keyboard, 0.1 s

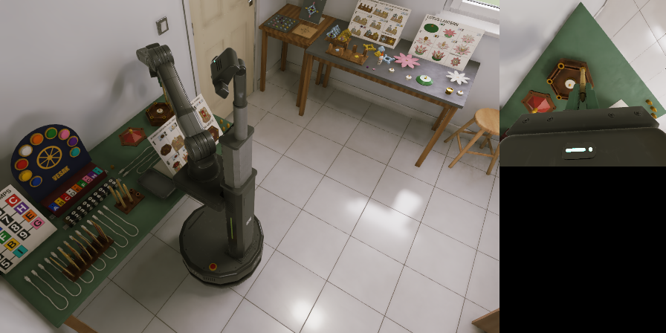R -516 1261 1638, -1 100 0, 96 1 27, 10. Base. Camera 1469, 1 78 62, 100 -1 0

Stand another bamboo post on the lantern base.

> d1 f3 s1 x10
